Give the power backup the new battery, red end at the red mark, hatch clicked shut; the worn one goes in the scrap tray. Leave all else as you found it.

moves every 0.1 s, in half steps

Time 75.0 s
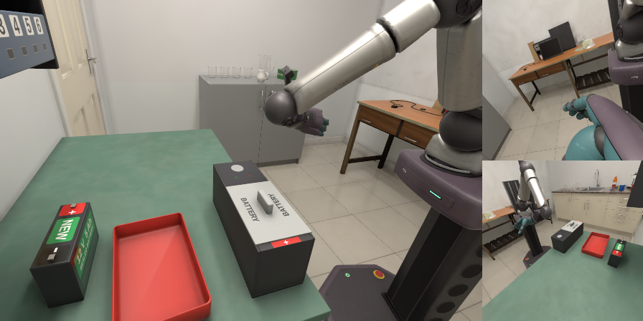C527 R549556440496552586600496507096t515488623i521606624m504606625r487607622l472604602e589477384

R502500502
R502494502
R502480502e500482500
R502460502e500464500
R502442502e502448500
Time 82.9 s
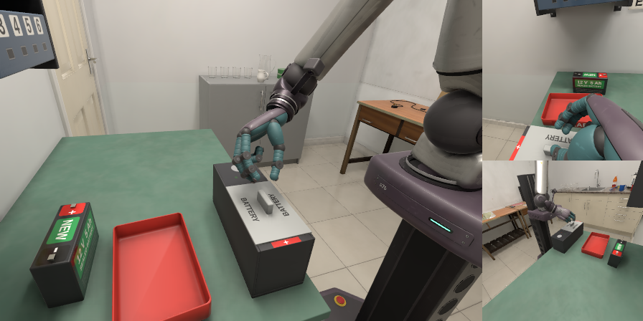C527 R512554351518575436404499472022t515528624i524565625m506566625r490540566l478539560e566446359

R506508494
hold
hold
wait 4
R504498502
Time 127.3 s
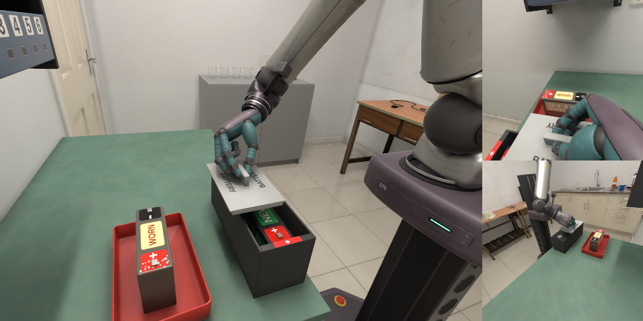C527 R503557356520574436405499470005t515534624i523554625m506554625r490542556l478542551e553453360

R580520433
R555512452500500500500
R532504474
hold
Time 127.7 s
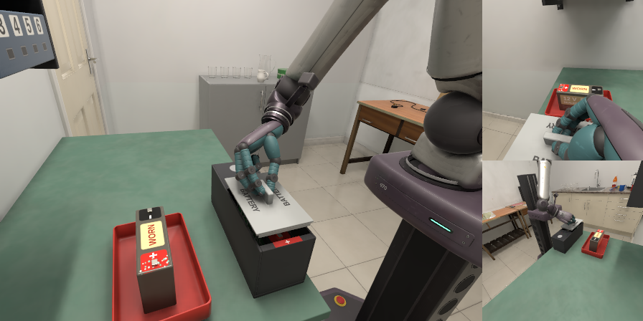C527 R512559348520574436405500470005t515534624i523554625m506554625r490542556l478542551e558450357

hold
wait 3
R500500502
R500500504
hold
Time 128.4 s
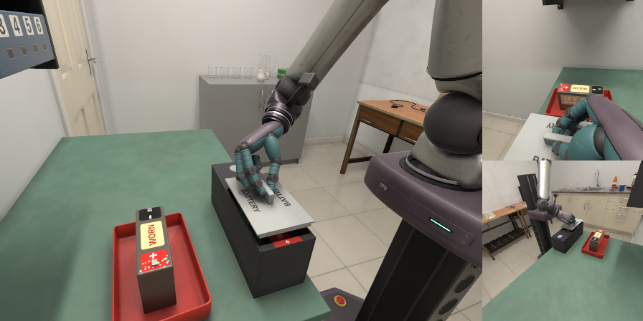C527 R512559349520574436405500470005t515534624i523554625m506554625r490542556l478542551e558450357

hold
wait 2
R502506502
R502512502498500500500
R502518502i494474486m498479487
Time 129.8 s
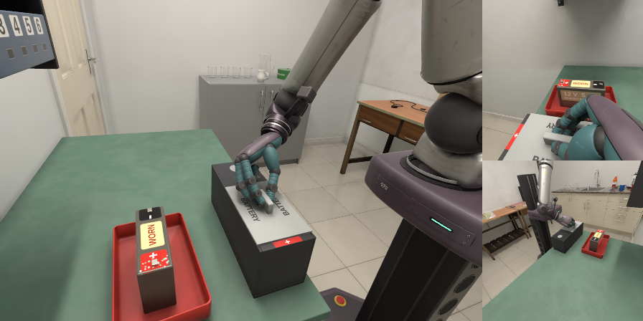C527 R512565349520573435405498469005t515534624i523553625m507554624r490542556l478542551e551454359

R500524502
hold
hold
R500508502
R500494502
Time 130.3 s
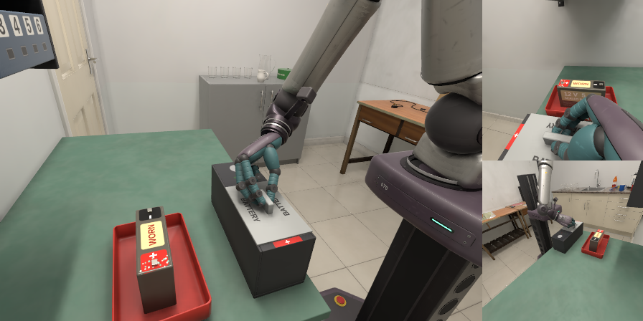C527 R513565349520573435405498468005t515534624i524553625m507554624r490542556l478542551e551454359

R500492502
R500492502
hold
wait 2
R500498502t503525490i497488495m499488494
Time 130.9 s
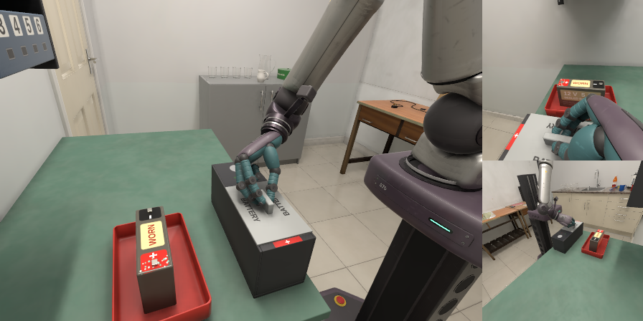C527 R513565349521574436405499469005t514533624i524553625m506554625r490542556l478542551e553453358

R500500502t501500500i500499500m500499500
R500502504t500498500i500502500m500502500
R500504504t500497500i500504500m501505500
R502502502t500493499i501512499m500512500r500499502l500499501
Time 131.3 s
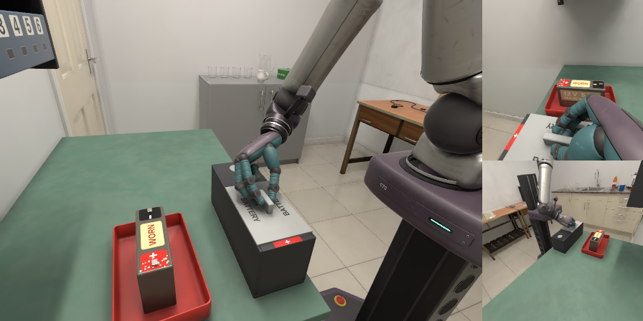C527 R512565349521574435405499469012t514530624i524556626m506556624r490542556l478542551e552453358

R502496502t501480499i500524499m500526500r500497503l500498505
R502474502t501471500i501532500m500536499r500498506l500499504
R506450502t501470501i499536500m500545497r500499504l501498504
R522430503t500479500i499524500m500527499r500500503l501499504
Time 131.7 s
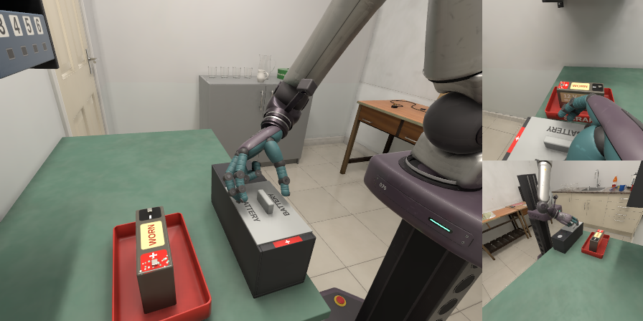C527 R512561349521574436405499469084t515498625i525595626m506599624r490540561l478539556e555451358

R542420505m500510500r500500502l501499504
R565418508m500498502r500500502
R581418513m500496502r500500502
R593426514r500500502l500500501
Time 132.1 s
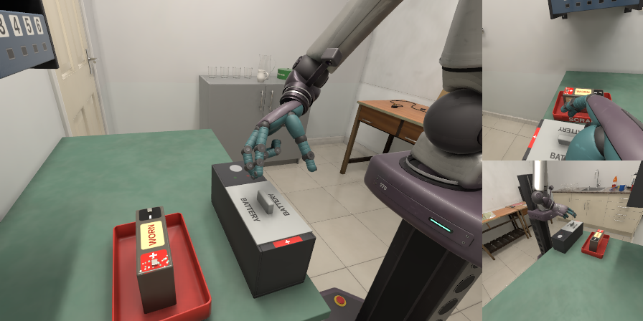C527 R523547351520574436405499469094t515493624i524601625m506602625r490540564l479539559e574443359

R595436514r500500502
R585454512
R569470510
R543484507
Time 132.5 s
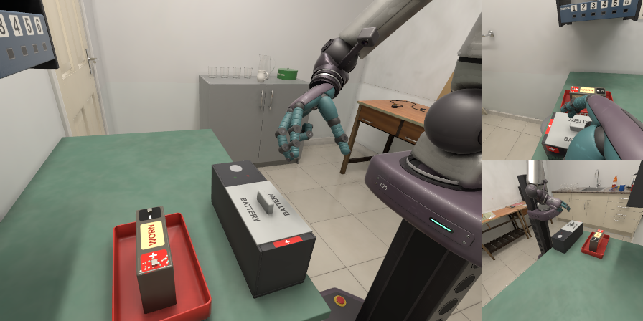C527 R536540352520574435405499469094t515492624i524601625m506601626r490540565l479539559e595439361

hold
R508498501
hold
hold
R500500500
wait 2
R498500500
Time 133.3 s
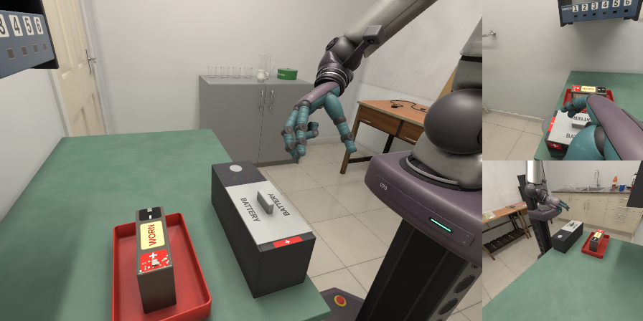C527 R537539353521574436405499469094t515492624i524601625m506601626r490540565l479539559e599439361

hold
hold
hold
hold
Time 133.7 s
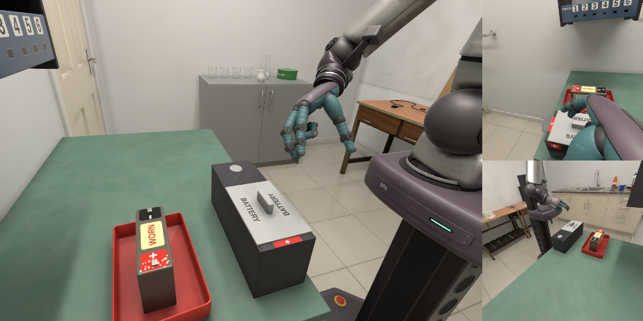C527 R537539353521574436405499469094t515492624i524601625m506601626r490540565l479539559e598439361

hold
hold
hold
hold
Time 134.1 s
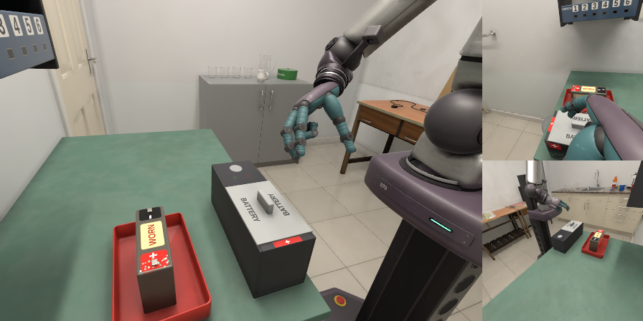C527 R537539353521574436405499469094t515492624i524601625m506601626r490540565l479539559e598439361

hold
hold
hold
hold
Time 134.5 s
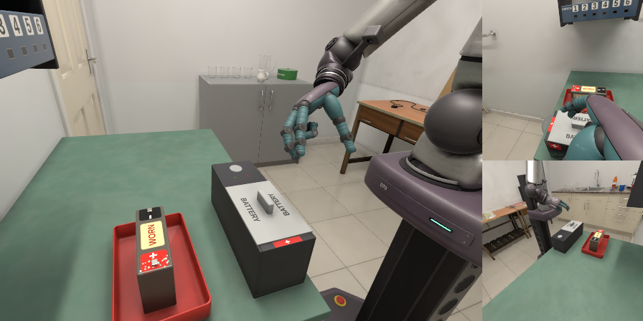C527 R537539353521574436405499469094t515492624i524601625m506601626r490540565l479539559e598439361

done
